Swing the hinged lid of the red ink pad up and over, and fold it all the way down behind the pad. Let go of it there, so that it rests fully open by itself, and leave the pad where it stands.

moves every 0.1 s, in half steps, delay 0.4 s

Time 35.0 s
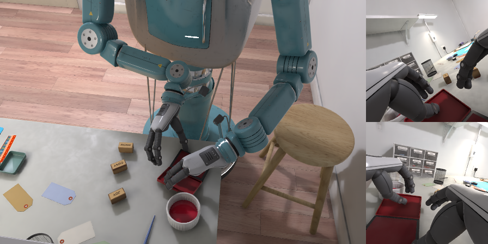C549 R497680381524579444428475435086t515496624i521597625m504597625e440642459 L500678358441580490561552560023t516472624i521434626m504434625e585646433

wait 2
R500498496499498504500 L501486498t499503501
R498484495t493497500i500502500m500502500 L503468499499498502500t499506501i500497500m500497500
R489466502499498502500t494492498i500505500m500508500 L508446503t500510500i500492500m500492500
R482450515t499491497i500506499m500509500 L516432510500500500500t500513500i500487500m500487500
R471442528t505495499i500506499e458494504 L527426514t500515500i500484500m500484500
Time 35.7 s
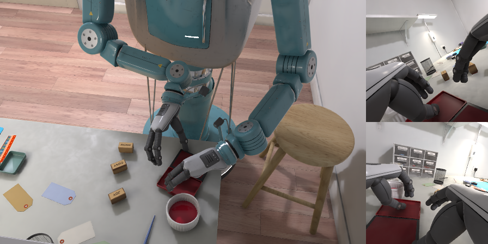C549 R498680381524579444428475435086t515496624i521597625m504597625e440642458 L500680358441580490561552559023t515472624i521434626m504434625e585646433

R466440534t506498500e455492507 L534430517t500516500i500483500m500483500
R470452529 L531446516t500517500i500483500m500482500
R479470522t502501501 L523464513t501516500i500483500m500482500
R489486513 L512484507t501516498i500488499m500484500
Lt500510498i500491498
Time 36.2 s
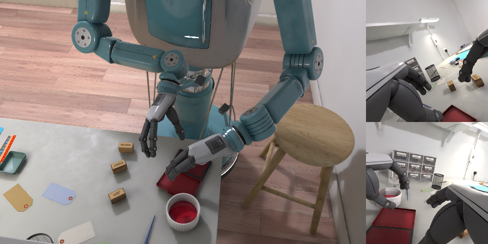C549 R493669384524579444430474434096t512487622i521605624m504606625e432641459 L505664360441580489561552560056t515488625i521418626m504418626e593643435

hold
hold
hold
hold
hold
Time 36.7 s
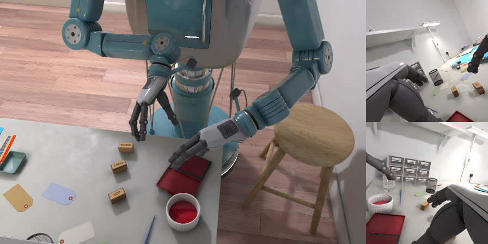C549 R489663388524579444430474434096t515488623i521606624m504607625e429640461 L509658362441580489561552560096t515511623i521396625m504394626e596642437

hold
hold
hold
hold
hold
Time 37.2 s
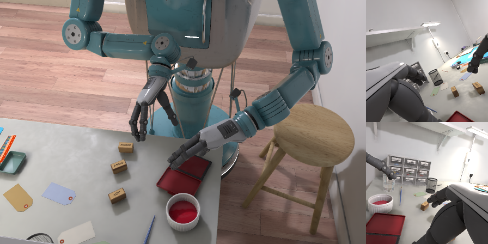C549 R489663388524579444430474434096t515488623i521606624m504607625e429640461 L509658362441580489561552560096t515512623i521394624m504393626e596642436

hold
hold
hold
hold
hold
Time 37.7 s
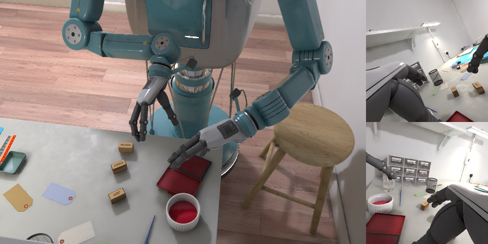C549 R489663388524579444430474434096t515488623i521606624m504607625e429640461 L509658362441580489561552560096t515512623i521394624m504393626e596642436

done
